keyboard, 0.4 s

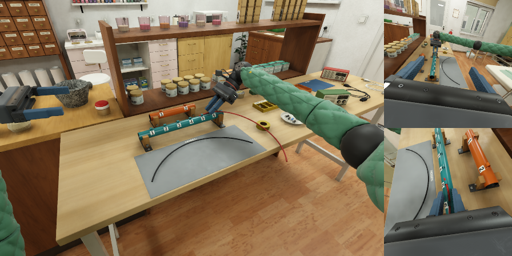R 78 409 737, -66 67 -34, -46 0 89, 21. L -345 229 465, 93 7 35, 35 5 -94, 110. Camera 1340, 0 56 83, 100 0 0

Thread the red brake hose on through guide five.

R> s1 x21 L> s1
